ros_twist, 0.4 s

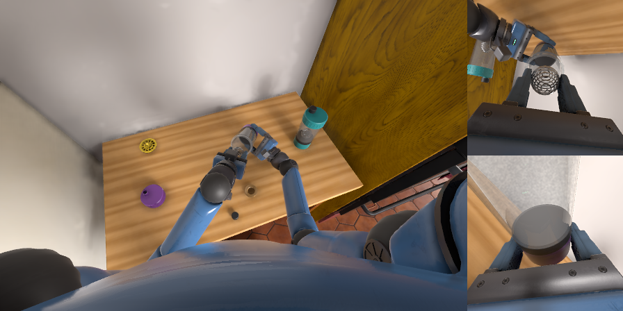R 600 -122 86, 79 61 4, 36 -52 77, 74. L 443 -52 195, 75 -33 -58, 40 92 -1, 45. Base. Camera 97 -6 795, 49 -5 -87, -9 -100 0

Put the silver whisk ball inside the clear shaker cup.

right_twist: {linear: {x: 0.000, y: 0.000, z: 0.000}, angular: {x: 0.00, y: 0.00, z: 0.00}}
right_gripper: {position: 0.065}
left_twist: {linear: {x: 0.024, y: -0.011, z: -0.021}, angular: {x: 0.00, y: 0.00, z: 0.00}}
left_gripper: {position: 0.040}
cmd_vel: {linear: {x: 0.000, y: 0.000}, angular: {z: 0.000}}
